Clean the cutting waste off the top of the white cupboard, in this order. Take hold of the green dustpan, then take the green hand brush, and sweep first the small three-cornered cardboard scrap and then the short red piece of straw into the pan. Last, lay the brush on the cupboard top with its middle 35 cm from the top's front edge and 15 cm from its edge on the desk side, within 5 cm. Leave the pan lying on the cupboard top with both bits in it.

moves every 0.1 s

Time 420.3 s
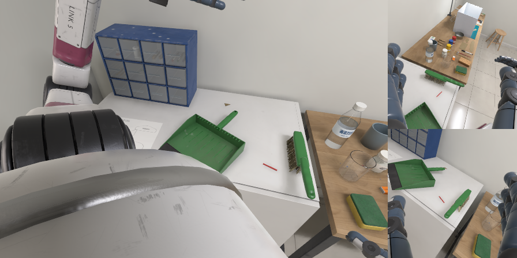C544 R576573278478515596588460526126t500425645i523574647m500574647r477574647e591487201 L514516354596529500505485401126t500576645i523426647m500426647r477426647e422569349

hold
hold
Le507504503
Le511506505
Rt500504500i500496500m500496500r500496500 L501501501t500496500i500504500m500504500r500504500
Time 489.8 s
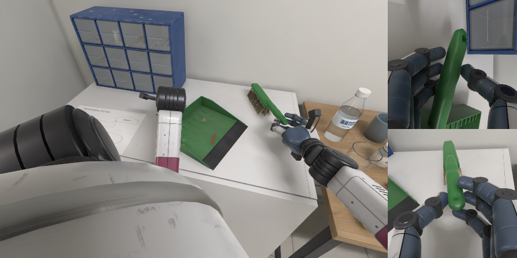C544 R571607370491526596599508507016t500488646i523517646m500521647r477507644e577570238 L475611401485561578530428563021t500519644i523482646m500481646r477489645e477625295

hold
Ri500504500r500509501
Ri500503500r500510501
Rr500510501
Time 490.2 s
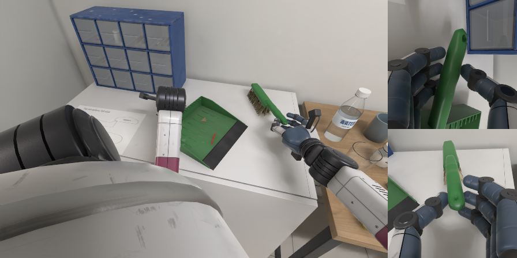C544 R571607370491526596599508507016t500488646i523523647m500521647r477516646e577570238 L475611401485561578530428563021t500519644i523482646m500481646r477489645e477625295

Rr500509501
R499501500500500499500
R498502500501500498500
hold
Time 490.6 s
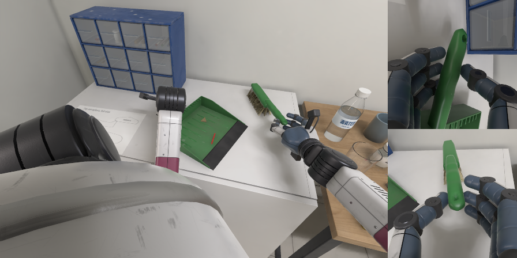C544 R571607370492526596600507507016t500488646i523524647m500521647r477524646e576571238 L475611401485561578530428563021t500519644i523482646m500481646r477489645e477625295

R500501500500500499500
hold
hold
Rt500501498i500507500m500495498r500507500
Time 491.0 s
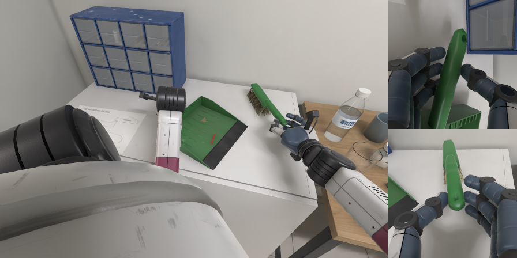C544 R571608370492526596600506507016t500488646i523524647m500521647r477525646e576571238 L475611401485561578530428563021t500519644i523482646m500481646r477489645e477625295

Rt500490499m500508500
Rt500492497
Rt500492497m500508500r500502500
Rt500494500m500504500 Li500504499m500503500r500503499
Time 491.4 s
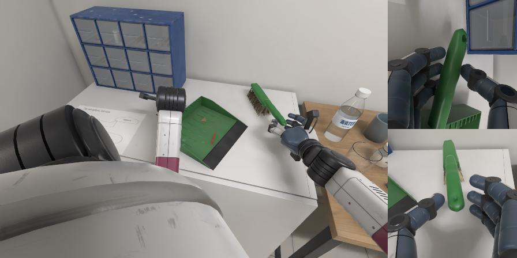C544 R571608370492526596600506507031t500480643i523531647m500529647r477531647e576571238 L475611401485561578530428563021t500519644i523482646m500481646r477489645e477625295

Rt500498501m500499500
Rt500501502
Rm500497500
hold
Rt500502500
